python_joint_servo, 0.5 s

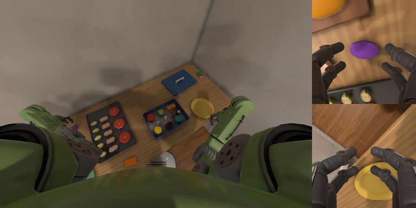R joints 40 -18 44 89 117 152 2, 346 -418 124, 0 0 -100, 27 96 0, 22, tips 18 -19 147, 18 19 147, -18 19 146, -18 -19 146. L joints 62 23 25 43 144 112 -86, 330 657 58, 0 0 -100, 98 21 0, 65, tips 19 41 147, 18 -40 147, -18 -40 147, -18 40 147. Torso joints 751. Base. Head 0 60. Camera 99 1 820, 49 0 -87, 0 -100 0
right.servo_j([0.700, -0.322, 0.769, 1.551, 2.036, 2.655, 0.035])
right.gripper.move(0.022)
right.move_thumb(0.018, -0.019, 0.147)
right.move_index(0.018, 0.019, 0.147)
right.move_middle(-0.018, 0.019, 0.146)
right.move_ring(-0.018, -0.019, 0.146)
left.servo_j([1.074, 0.409, 0.439, 0.749, 2.507, 1.953, -1.497])
left.gripper.move(0.065)
left.move_thumb(0.019, 0.041, 0.147)
left.move_index(0.018, -0.040, 0.147)
left.move_middle(-0.018, -0.040, 0.147)
left.move_ring(-0.018, 0.040, 0.147)
torso.move(0.751)
base.move(0.000, 0.000, 0.000)
head.move(0.001, 1.052)

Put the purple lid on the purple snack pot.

right.move_thumb(0.018, -0.019, 0.146)
left.servo_j([1.066, 0.419, 0.386, 0.737, 2.545, 1.876, -1.459])
left.gripper.move(0.066)
left.move_index(0.018, -0.041, 0.147)
left.move_middle(-0.018, -0.041, 0.147)
left.move_ring(-0.018, 0.041, 0.147)
